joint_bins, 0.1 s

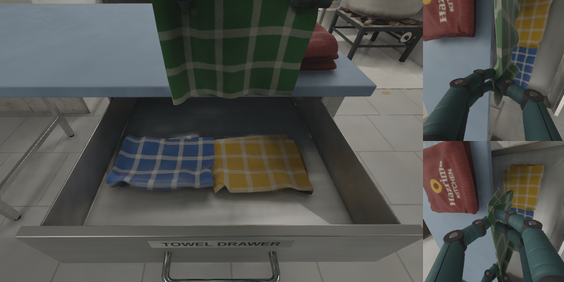R joints 82 54 -65 111 68 -83 -106, 503 -119 992, 40 6 -91, -91 1 -40, 0, tips 0 -9 145, 12 8 146, -12 7 146. L joints 122 38 -113 101 90 -52 88, 504 34 990, 39 -2 -92, -92 -1 -39, 0, tips 0 9 145, 12 -4 147, -12 -5 146. Torso joints 489. Base. Head 0 46. Camera 189 0 1047, 70 0 -72, 0 -100 0

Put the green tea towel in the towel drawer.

124 133 128 131 122 133 127 0 128 128 128 128 128 128 128 128 128 127 122 127 126 121 129 136 0 128 128 128 128 128 128 128 128 128 128 128 128 128 128 128
